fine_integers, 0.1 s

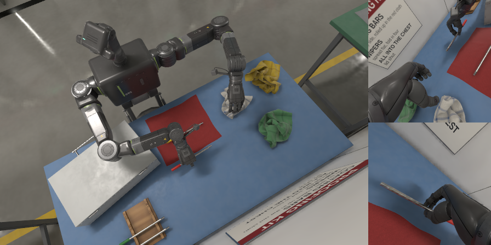R 516 91 929, 1 -1 -100, 100 0 1, 4, tips 14 34 124, 24 52 126, 6 54 125, -10 43 56, -22 41 51. L 384 402 1042, 0 -1 -100, -91 42 0, 60, tips 15 -9 124, 21 -84 126, 4 -85 125, -12 -85 122, -27 -83 111. Base. Camera 741 12 2019, -36 13 -92, 47 88 -6
51558,9137,92931,22145,22140,18,360,1432,3426,12411,2403,5195,12583,610,5377,12492,-976,4332,5572,-2185,4130,5091,38366,40227,104217,16928,-26428,109,6017,1505,-944,12435,2095,-8428,12563,412,-8495,12534,-1240,-8511,12163,-2659,-8349,11070,0,0,0

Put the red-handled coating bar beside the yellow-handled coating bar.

48215,11559,92417,22268,22050,-26,0,1603,4822,11966,2186,4402,12281,603,4701,12185,-986,4356,5553,-2110,4049,5172,38376,40218,104209,16930,-26425,110,6000,1532,-979,12441,2092,-8448,12563,411,-8487,12536,-1241,-8452,12160,-2749,-8714,10953,9,3,3
